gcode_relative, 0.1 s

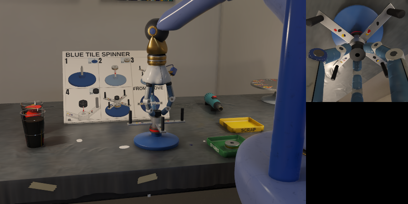R 427 373 111, 1 -1 -100, -93 -37 -1, 26, tips 0 -20 146, 19 10 147, -18 11 147. Base. Camera -597 384 395, 97 0 -24, 0 -100 1

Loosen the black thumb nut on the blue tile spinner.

G91 G1 X0.1 Y0.1 Z0.5 A0.0 B0.0 C-3.3 S28.3
M100 (thumb) 0.0 -1.8 0.4
